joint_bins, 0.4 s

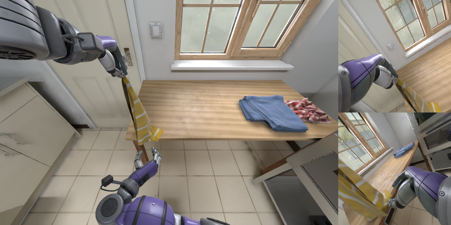R joints 29 -8 -77 87 -67 -107 164, 367 98 887, 90 19 -39, 21 -98 1, 38, tips 15 20 124, 21 73 126, 4 73 125, -13 74 122. L joints 151 60 -109 138 60 -69 84, 457 141 1207, 33 -10 -94, -94 5 -34, 0, tips 15 -47 122, 20 -59 126, 4 -49 122, -12 -51 121. Torso joints 477. Base. Head 0 46. Camera 144 0 1368, 70 0 -72, 0 -100 0

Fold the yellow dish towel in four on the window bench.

143 134 116 127 154 143 125 102 128 128 128 128 128 128 128 128 128 128 128 128 128 128 128 128 128 128 128 0 128 128 128 128 128 128 128 128 128 128 128 128 128 128 128 128 128 128
